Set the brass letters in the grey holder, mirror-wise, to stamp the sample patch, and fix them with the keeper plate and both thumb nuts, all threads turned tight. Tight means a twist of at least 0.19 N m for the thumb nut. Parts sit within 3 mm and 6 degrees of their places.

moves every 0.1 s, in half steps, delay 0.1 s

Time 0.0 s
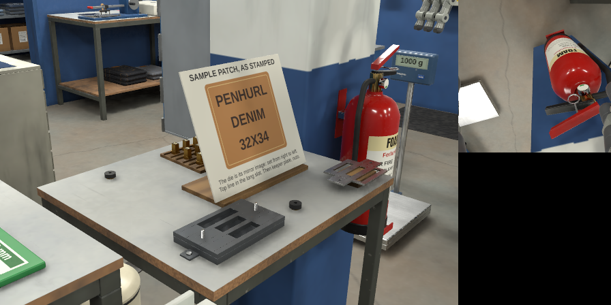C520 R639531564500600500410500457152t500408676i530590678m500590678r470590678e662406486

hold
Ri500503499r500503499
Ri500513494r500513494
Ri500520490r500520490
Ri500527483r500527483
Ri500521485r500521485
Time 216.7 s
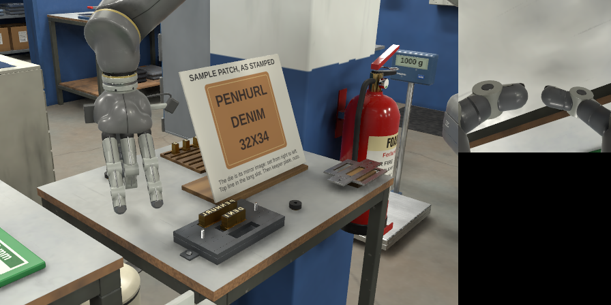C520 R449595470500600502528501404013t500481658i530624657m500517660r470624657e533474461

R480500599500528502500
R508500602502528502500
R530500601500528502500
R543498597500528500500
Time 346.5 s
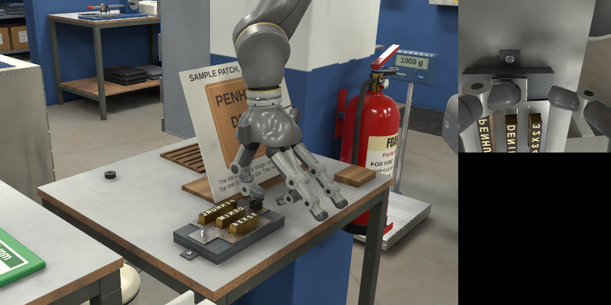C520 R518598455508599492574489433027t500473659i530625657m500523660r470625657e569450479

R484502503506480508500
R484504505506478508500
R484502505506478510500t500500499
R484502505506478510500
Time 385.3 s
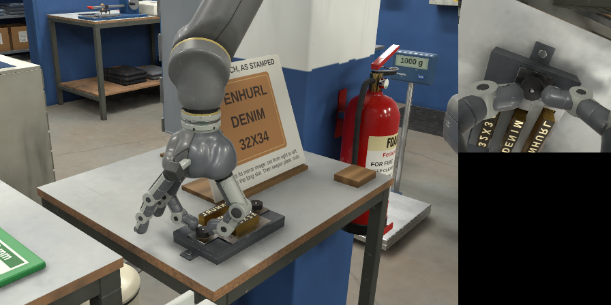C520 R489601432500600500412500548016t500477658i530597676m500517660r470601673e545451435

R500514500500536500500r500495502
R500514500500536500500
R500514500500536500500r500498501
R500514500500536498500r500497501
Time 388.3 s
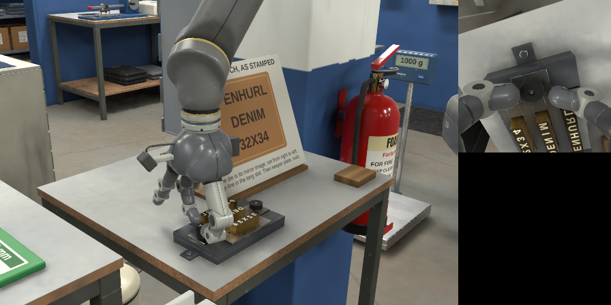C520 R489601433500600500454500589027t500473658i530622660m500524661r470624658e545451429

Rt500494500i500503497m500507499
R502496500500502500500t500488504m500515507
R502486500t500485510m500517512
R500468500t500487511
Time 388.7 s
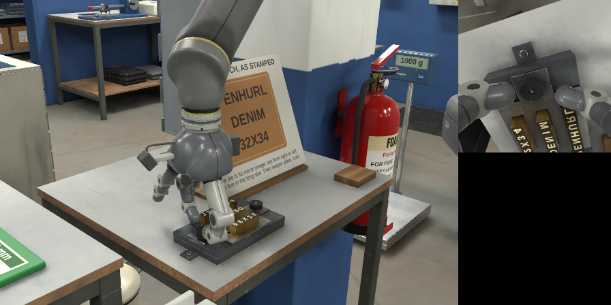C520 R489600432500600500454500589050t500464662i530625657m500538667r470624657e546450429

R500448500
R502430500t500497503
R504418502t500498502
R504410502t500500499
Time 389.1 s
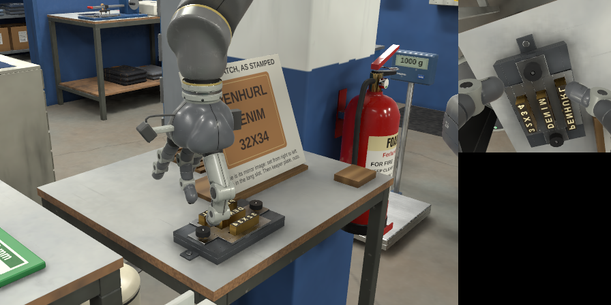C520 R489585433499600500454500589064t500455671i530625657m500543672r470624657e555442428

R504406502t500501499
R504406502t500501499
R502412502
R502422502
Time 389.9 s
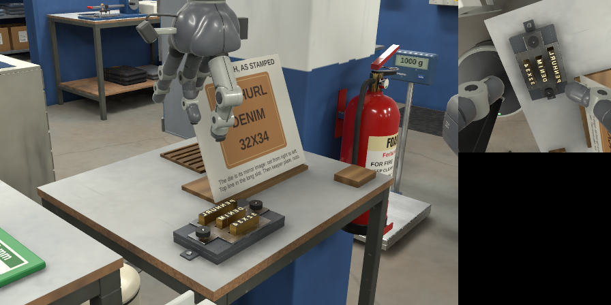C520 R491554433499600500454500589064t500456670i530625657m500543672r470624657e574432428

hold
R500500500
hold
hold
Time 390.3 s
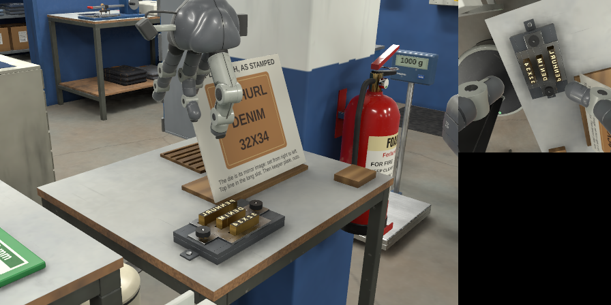C520 R491554433500600500454500589064t500456670i530625657m500543672r470624657e574432428

hold
hold
hold
hold
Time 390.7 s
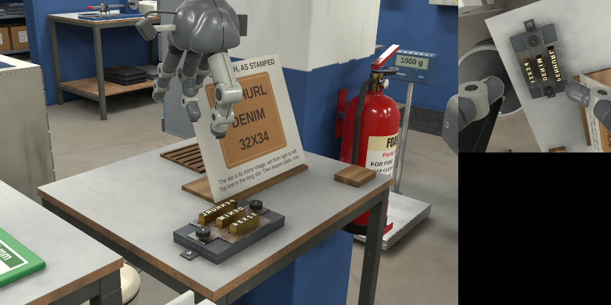C520 R491554433500600500454500589064t500456670i530625657m500543672r470624657e574432428

done
